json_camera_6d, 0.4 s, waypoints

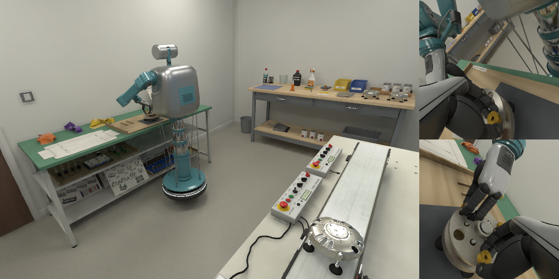R -566 -312 2323, 5 91 41, -99 0 12, 18, tips 14 30 124, 24 63 125, 7 62 125. L -640 -276 2248, 4 91 41, -87 23 -43, 18, tips 16 -29 124, 25 -61 126, 7 -62 125. Base. Camera 739, -4 -91 -41
{"right": {"position": [-0.566, -0.312, 2.323], "rotation": [-0.112, 0.411, -0.905, -0.992, 0.003, 0.124], "gripper": 0.018, "thumb": [0.014, 0.030, 0.124], "index": [0.024, 0.063, 0.125], "middle": [0.007, 0.062, 0.125]}, "left": {"position": [-0.640, -0.276, 2.248], "rotation": [0.487, 0.337, -0.806, -0.873, 0.231, -0.431], "gripper": 0.018, "thumb": [0.016, -0.029, 0.124], "index": [0.025, -0.061, 0.126], "middle": [0.007, -0.062, 0.125]}, "base": [0.000, 0.000, 0.000]}

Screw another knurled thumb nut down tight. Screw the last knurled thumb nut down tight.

{"right": {"position": [-0.567, -0.312, 2.323], "rotation": [-0.857, 0.245, -0.454, -0.514, -0.332, 0.791], "gripper": 0.016, "thumb": [0.014, 0.030, 0.124], "index": [0.024, 0.064, 0.125], "middle": [0.007, 0.063, 0.125]}, "left": {"position": [-0.641, -0.277, 2.247], "rotation": [-0.391, 0.387, -0.835, -0.920, -0.130, 0.371], "gripper": 0.016, "thumb": [0.016, -0.028, 0.124], "index": [0.025, -0.062, 0.126], "middle": [0.007, -0.063, 0.125]}, "base": [0.000, 0.000, 0.000]}
